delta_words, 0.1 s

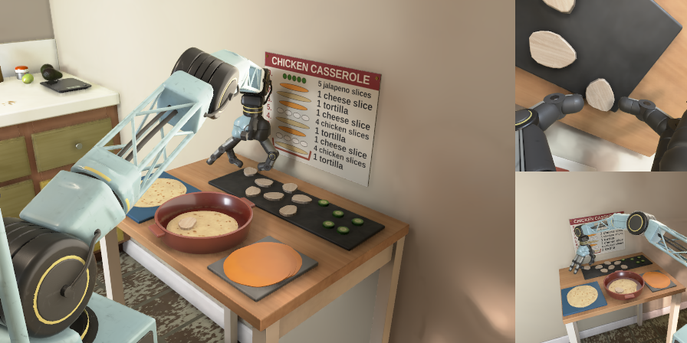R -13 607 1423, -3 100 1, -95 -3 30, 47, tips 0 -36 158, 30 124 157, 0 34 160, -30 124 157. Base. Camera 1496, 1 40 92, 100 -2 0

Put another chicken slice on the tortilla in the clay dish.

R down 6 away 1 cw 4 open 1t500500500i500500500m500500500r500500500 B500500500
